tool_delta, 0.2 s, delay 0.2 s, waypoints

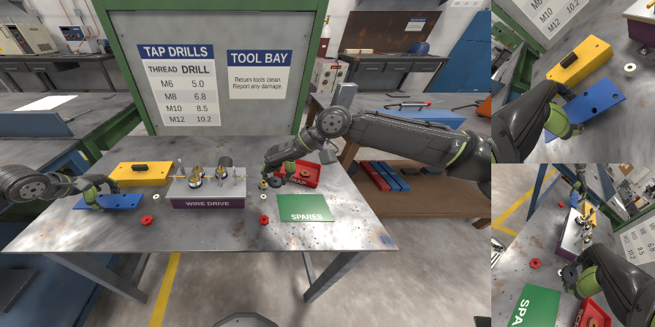R 90 360 349, 0 100 1, -98 0 21, 20, tips 15 23 124, 14 70 125, 7 45 63, -10 42 57, -22 42 51. L -454 447 342, 1 100 1, 2 1 -100, 52, tips 15 -13 124, 23 -80 126, 6 -80 126, -10 -43 56, -22 -41 51. Base. Head 0 40. Camera 1318, 0 64 76, 100 0 0

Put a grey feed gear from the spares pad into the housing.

R507581445500499501485t502526493i504474492m500500500r501499500l501499501 L500501500500500500486t502470493i499515498m500516496r500500500l500500500 B500500500 E502499
